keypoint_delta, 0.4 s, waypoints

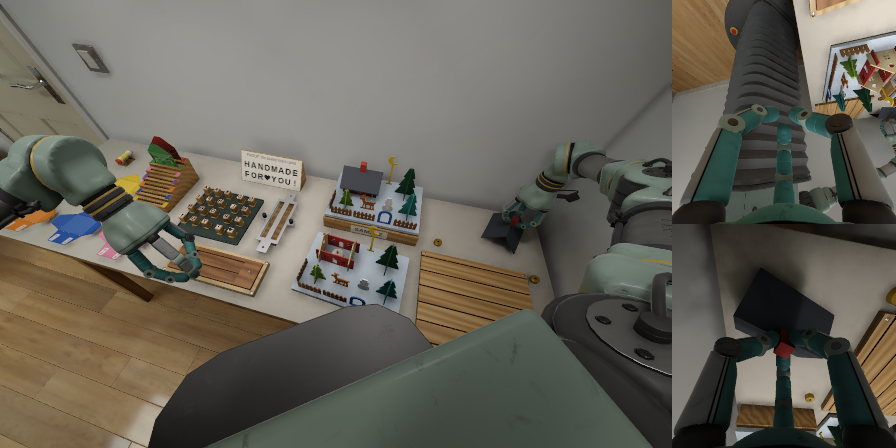R 561 613 491, -1 100 0, -61 0 -79, 15, tips 0 -14 145, 14 7 146, -15 8 146. L -277 427 221, 48 83 -28, 12 25 96, 14, tips 0 15 147, 13 -7 146, -13 -7 147. Base. Head -20 52. Camera 671, 0 79 61, 100 0 0

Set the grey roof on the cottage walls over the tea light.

R500476501490500487508500511t500512493i480490488m520491489 L500500500t500501500i500500500m500500500 B500500500
